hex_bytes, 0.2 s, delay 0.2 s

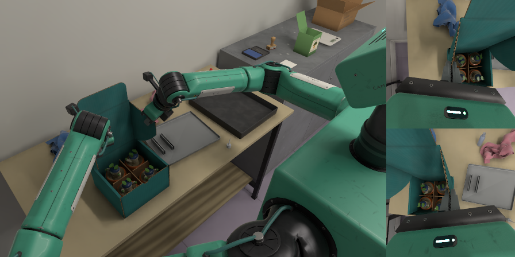R -123 650 742, -42 86 27, 54 0 84, 3. L -277 649 591, -27 86 43, 85 0 53, 3. Base. Camera 906, 3 68 74, 100 -4 0

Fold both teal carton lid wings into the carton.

8067C880481380C80FF6F80A8428067EF80E7E9F3D800800800
